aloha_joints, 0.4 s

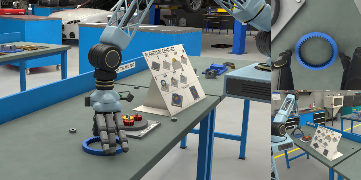R joints -41 47 19 101 -24 36 -71, 448 553 888, 0 0 -100, -82 57 0, 152, tips 0 -92 176, 30 123 158, 0 90 178, -30 125 157. Torso joints 566. Camera -345 1546 1351, 55 -81 -22, -82 -57 3
[-0.717, 0.820, 0.328, 1.768, -0.418, 0.622, -1.247, 1.00, 0.000, -0.092, 0.176, 0.030, 0.123, 0.158, 0.000, 0.090, 0.178, -0.030, 0.125, 0.157, 0.566]

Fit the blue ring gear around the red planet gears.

[-0.721, 0.825, 0.324, 1.769, -0.422, 0.614, -1.244, 1.00, 0.000, -0.092, 0.176, 0.030, 0.125, 0.157, 0.000, 0.090, 0.178, -0.030, 0.124, 0.158, 0.566]
